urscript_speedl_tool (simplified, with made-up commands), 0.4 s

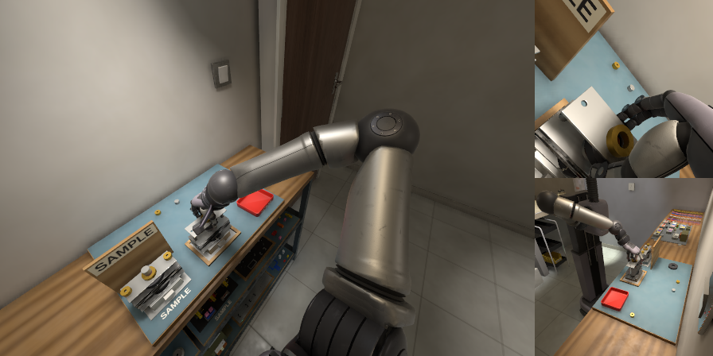R -173 455 329, 0 100 0, -80 0 59, 49, tips 13 8 105, 20 70 105, 5 70 105, -8 35 47. Base. Camera 583, 0 67 74, 100 0 0

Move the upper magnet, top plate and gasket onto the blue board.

speedl(in_tool([0.001, 0.003, -0.046, 0.00, 0.00, 0.02]), a=5)
rq_move(146)
set_thumb([0.000, 0.000, 0.000])
set_index([0.000, 0.000, 0.000])
set_middle([0.000, 0.000, 0.000])
set_ring([0.000, 0.000, 0.000])
set_base([0.000, 0.000, 0.000])
